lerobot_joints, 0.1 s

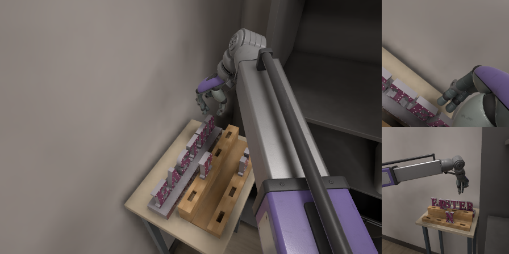R joints 54 96 228 25 -81 -60, 546 -548 207, -13 -1 -99, 99 9 -13, 31, tips 15 24 121, 24 70 123, 6 70 123, -9 31 78, -18 32 70. Torso joints 691. Base. Camera 268 -102 673, 45 -54 -71, -81 -58 -7
{"j1.pos": 54.0, "j2.pos": 95.7, "j3.pos": 228.3, "j4.pos": 25.3, "j5.pos": -80.7, "j6.pos": -60.3, "grip.pos": 33, "thumb_x.pos": 14.5, "thumb_y.pos": 24.5, "thumb_z.pos": 121.4, "index_x.pos": 24.0, "index_y.pos": 70.5, "index_z.pos": 123.0, "middle_x.pos": 6.1, "middle_y.pos": 70.4, "middle_z.pos": 122.8, "ring_x.pos": -8.6, "ring_y.pos": 31.5, "ring_z.pos": 78.2, "little_x.pos": -18.2, "little_y.pos": 31.8, "little_z.pos": 70.0, "t1.pos": 690.8, "forward.pos": 0.0, "left.pos": 0.0, "turn_left.pos": 0.0}

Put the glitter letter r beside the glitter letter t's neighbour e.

{"done": true}
